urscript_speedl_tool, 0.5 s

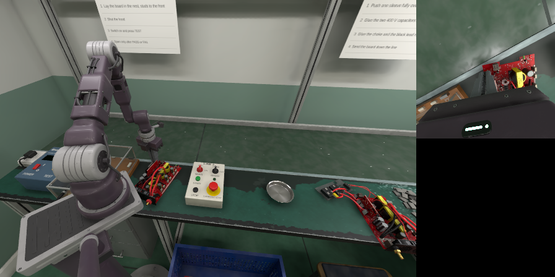R -270 605 614, 1 100 3, 92 1 -39, 6. Camera 1400, 0 61 79, 100 0 0

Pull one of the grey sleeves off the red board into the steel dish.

speedl(in_tool([0.004, 0.002, -0.001, 0.01, -0.15, 0.00]), a=5)
rq_move(255)
